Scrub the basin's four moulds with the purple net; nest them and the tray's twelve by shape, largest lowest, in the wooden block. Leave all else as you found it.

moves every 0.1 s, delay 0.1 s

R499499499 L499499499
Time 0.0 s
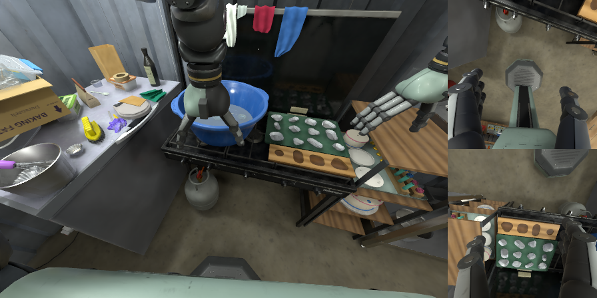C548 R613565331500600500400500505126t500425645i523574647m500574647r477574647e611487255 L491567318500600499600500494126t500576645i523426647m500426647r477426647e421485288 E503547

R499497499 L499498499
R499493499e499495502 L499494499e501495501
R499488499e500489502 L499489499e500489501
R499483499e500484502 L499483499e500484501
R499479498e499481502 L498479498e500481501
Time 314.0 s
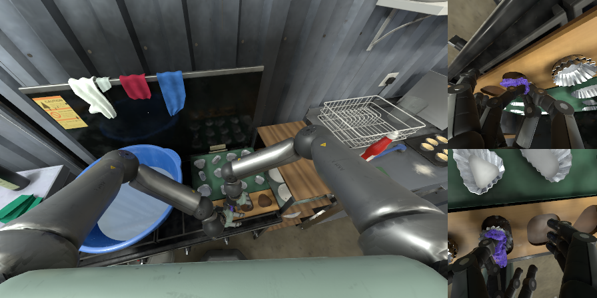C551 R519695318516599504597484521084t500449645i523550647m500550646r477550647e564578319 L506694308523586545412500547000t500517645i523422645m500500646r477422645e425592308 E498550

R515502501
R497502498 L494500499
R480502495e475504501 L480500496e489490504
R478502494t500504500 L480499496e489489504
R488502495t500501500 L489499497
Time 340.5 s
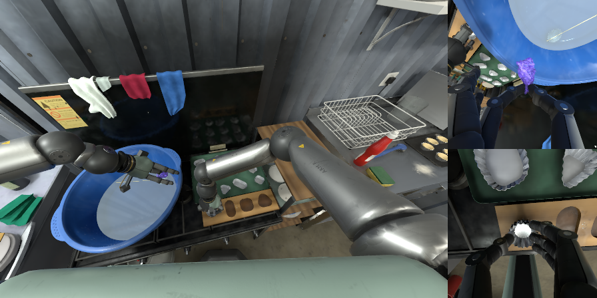C551 R484690311500600500598500522025t500477644i523519646m500519646r477524646e546578318 L434632331527587542416500554000t500517645i523423645m500500646r477422645e358550257 E498550

Rt500508498m500498500
hold
hold
R503494500
R504484501
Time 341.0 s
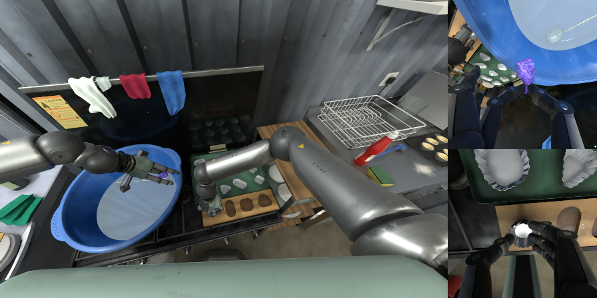C551 R484690311500600500598500522022t500478644i523519646m500517646r477524646e546578318 L434632331527587542416500554000t500517645i523423645m500500646r477422645e358550257 E498550

R506473502t500502499i500501500m500502500r500498500
R510467503500502502500t500494502i500505501m500506501r500504501
R520465507500506505500t500490502i500508501m500508501r500506501
R531465512500510508500t500490502m500507501r500506501
R538467515500512510500
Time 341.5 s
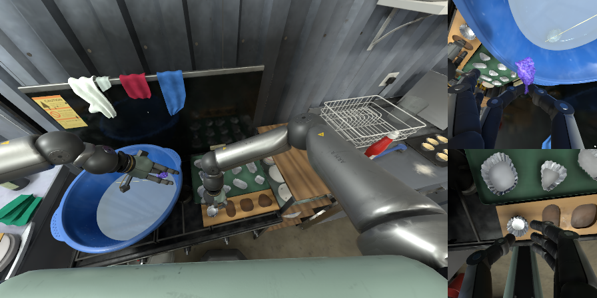C551 R493672315493600501599506513031t500476644i523524646m500524646r477524646e563567322 L434632331527587542416500554000t500517645i523423645m500500646r477422645e358550257 E498550

R540469516500512510500
R540468516500513510500
R540469516500513510500e567482480
R540469516500512510500e565483474
R540469517501512510500e563486468
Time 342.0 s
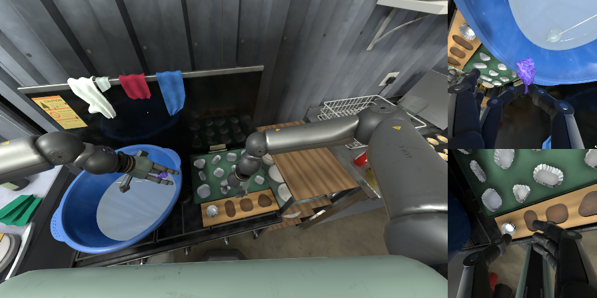C551 R511657323477597505597523492036t500472645i523525646m500526647r477526647e592560316 L434632331527587542416500554000t500517645i523423645m500500646r477422645e358550256 E498550

R540470516500512510500e557489464
R539471516500512510500e550488462
R532477513500510508500
R524482510501507506500
R513490504500504503500
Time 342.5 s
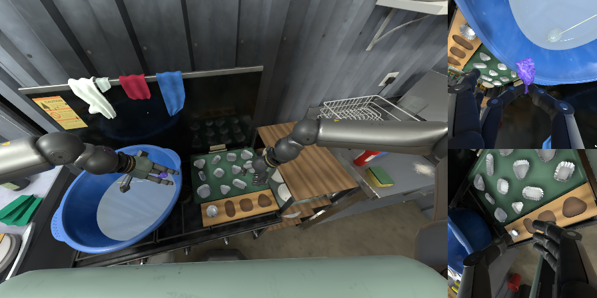C551 R531642333462592512588540473036t500472645i523525646m500526647r477526647e623553295 L434632331527587542416500554000t500517645i523423645m500500646r477422645e357550256 E498550

R504496501
R500499500500500500500
hold
hold
hold
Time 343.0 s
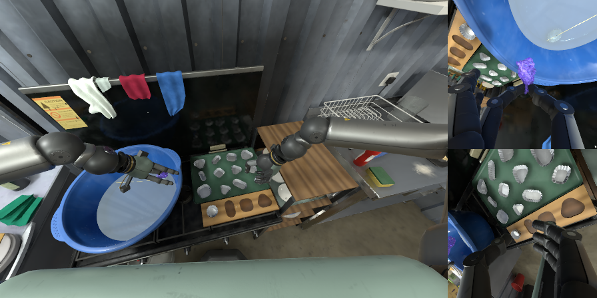C551 R532641333461591512587541472036t500472645i523525646m500526647r477526647e624553294 L434632331527587542416500554000t500517645i523423645m500500646r477422645e358550256 E498550

hold
hold
hold
hold
B500500504
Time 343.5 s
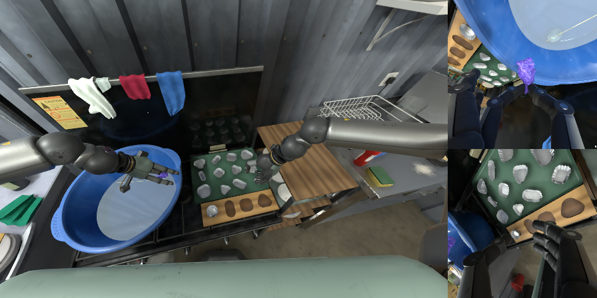C551 R532641333461591512587541472036t500472645i523525646m500526647r477526647e624553294 L434632331527587542416500554000t500517645i523423645m500500646r477422645e357550256 E498550

B500500513
B500500526
B500500538
B500500549
B500500560
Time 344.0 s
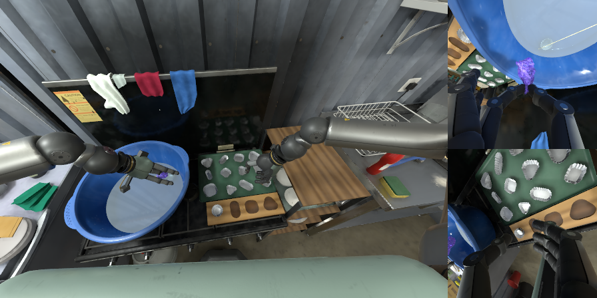C551 R532641333461591512587541472036t500472645i523525646m500526647r477526647e624553294 L434632331527587542416500554000t500517645i523423645m500500646r477422645e357550256 E498550

B500500567
B500500573
B500500575
B500500576
B501500576
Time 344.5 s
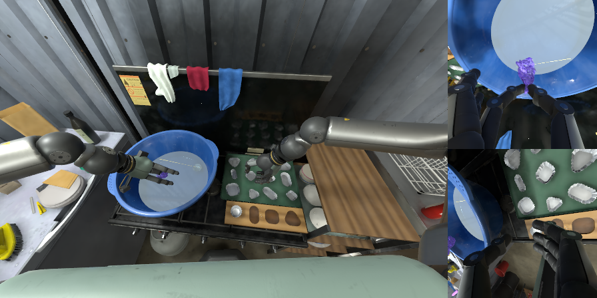C551 R532641333461591512587541472036t500472645i523525646m500526647r477526647e624553294 L434632331527587542416500554000t500517645i523423645m500500646r477422645e357550256 E498550

B501500571
B500500566
B500500557
B500500548
B500500536
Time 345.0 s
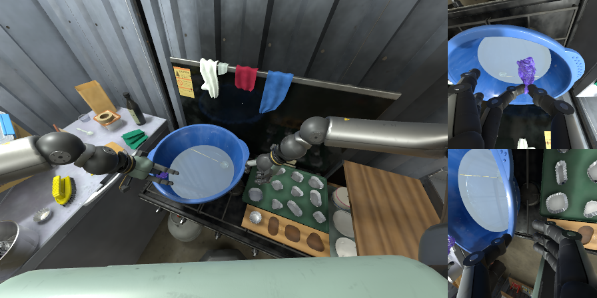C551 R532641333461591512587541472036t500472645i523525646m500526647r477526647e626553292 L434632331527587542416500554000t500517645i523423645m500500646r477422645e358550259 E498550

R501500499 B500500524
B500500511
hold
hold
hold
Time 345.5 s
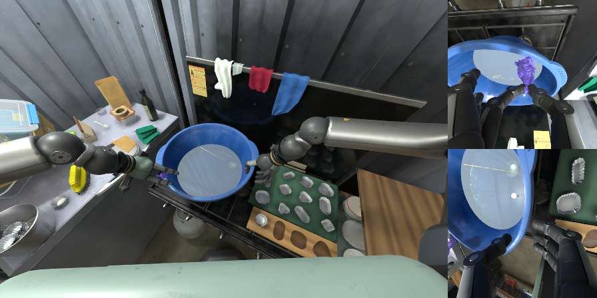C551 R532642333461591512587541472036t500472645i523525646m500526647r477526647e624553294 L434632331527587542416500554000t500517645i523423645m500500646r477422645e357550256 E498550

hold
hold
hold
hold
R495500506500516500500
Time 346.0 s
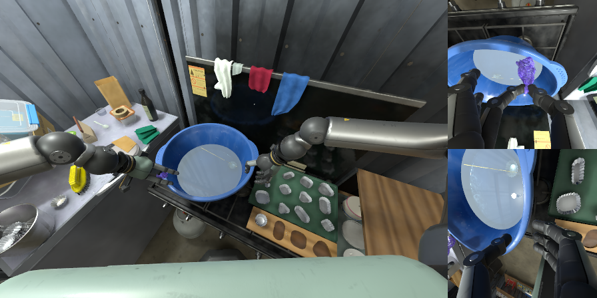C551 R532642333461591512587541472036t500472645i523525646m500526647r477526647e624553294 L434632331527587542416500554000t500517645i523423645m500500646r477422645e357550256 E498550

R488501512500532500500
R484501515500540500500
R483501517500544499500
R483501518501545499500e454498538
R483502518501545500500e445495538
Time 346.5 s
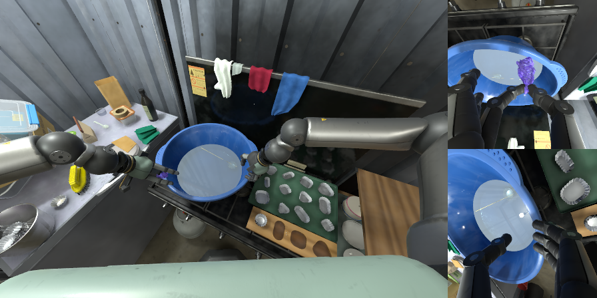C551 R525642341477592532553540425036t500472645i523526646m500526647r477526647e614555303 L434632331527587542416500554000t500517645i523423645m500500646r477422645e357550257 E498550

R483502518501545500500e437494537
R483502518500546500500e425481534
R484503517500545500500e420469526
R486505517501545499500e419467516
R488507516501545499500e422475507
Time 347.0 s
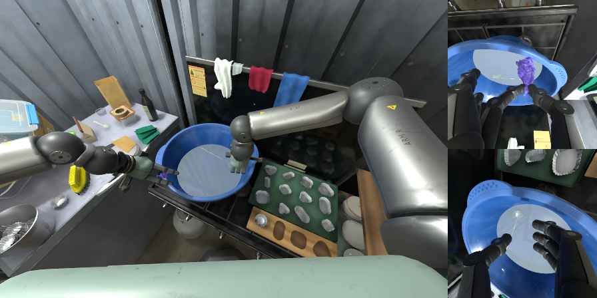C551 R517645351508592539481540410036t500472645i523526646m500526647r477526647e579546320 L434632331527587542416500554000t500517645i523423645m500500646r477422645e358550256 E498550

R488509516501543500500e431491502
R487515517501527500500e452509500
R487524518500510500500e468522500
R487535517e477532499
R487543516e478540497 Le499505500
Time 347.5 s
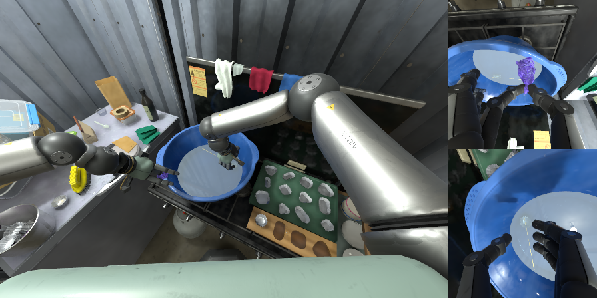C551 R510655361527591531441541431036t500472645i523526646m500526647r477526647e549546322 L434633331527587542416500554000t500517645i523423645m500500646r477422645e358550257 E498550

R487546514e477542495
R489543514e478541492 Le501496502
R491538510e483540491
R494526507e491531491
R498514502
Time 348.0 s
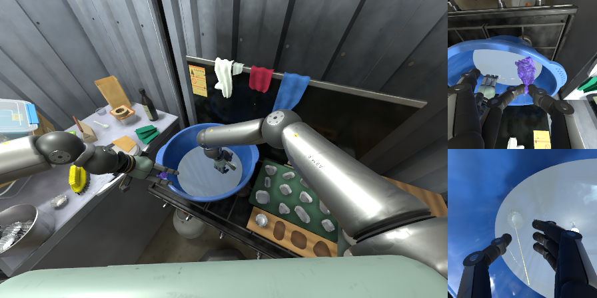C551 R504676368527591530441541430036t500472645i523526646m500526647r477526647e538566319 L434632331527587542416500554000t500517645i523423645m500500646r477422645e358550256 E498550

R501504500
hold
hold
hold
hold
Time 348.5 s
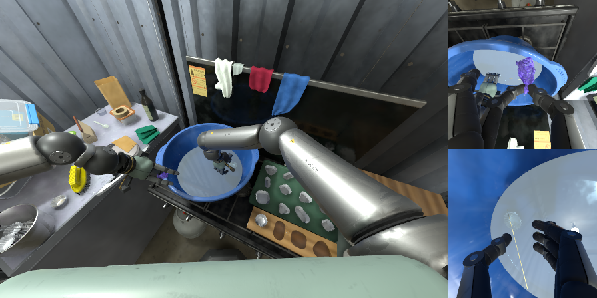C551 R503679368527591531441541430036t500472645i523526646m500526647r477526647e537570318 L434632331527587542416500554000t500517645i523423645m500500646r477422645e358550256 E498550

hold
R502502500m500499500r500499500
R503506500t500504500i500496500m500496500r500496500
R503508499t500505500i500495500m500495500r500495500
R503508499m500495500r500495500
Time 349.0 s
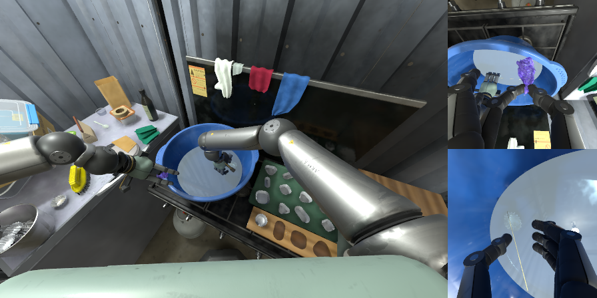C551 R504681369527591531441541430031t500475645i523523646m500523647r477523647e536572318 L434632331527587542416500554000t500517645i523423645m500500646r477422645e358550256 E498550

R503508500t500505500i500495500m500495500r500495500e500512497
R504508500t500504500i500495500m500495500r500495500e502513497
R504508500t500501500i500501500m500499500r500499500
R504508501t500504499i500499499m500498499r500498499
R504511502t500501500i500499500m500499500r500499500
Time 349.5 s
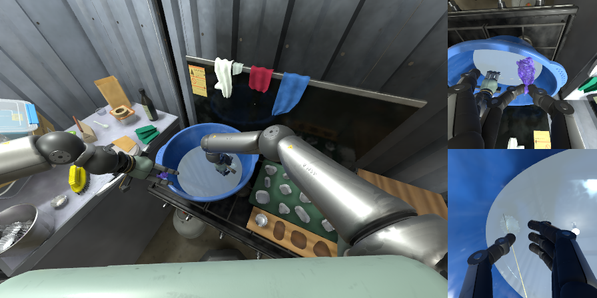C551 R505686370527591531441541430021t500479645i523519646m500518646r477518646e537577316 L434632331527587542416500554000t500517645i523423645m500500646r477422645e358550256 E498550

R505515503i500499500m500499500
R506517504t500505499i500498500m500497500r500497500e499519491
R507518505t500510496i500495498m500494498r500495498
R507517505t500500501i500500501m500501500r500501500
R504513504i500501501m500502501r500502501
